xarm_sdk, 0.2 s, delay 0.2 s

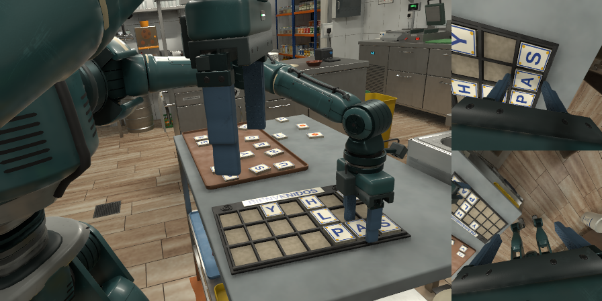R 412 -61 302, 0 0 -100, 0 -100 0, 110. L 554 223 24, 0 0 -100, 46 -89 0, 64. Base. Camera 488 -353 404, -29 89 -36, 96 28 -9
right.set_servo_cartesian([412.0, -61.2, 301.8, -180.0, 0.0, 0.0])
right.set_gripper_position(850)
left.set_servo_cartesian([554.3, 222.5, 23.5, 179.9, 0.0, 27.1])
left.set_gripper_position(492)
base.move(0.0, 0.0, 0.0)

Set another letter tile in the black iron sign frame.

left.set_servo_cartesian([551.6, 227.3, 40.5, 180.0, 0.0, 27.6])
base.move(-0.1, 0.2, 0.0)
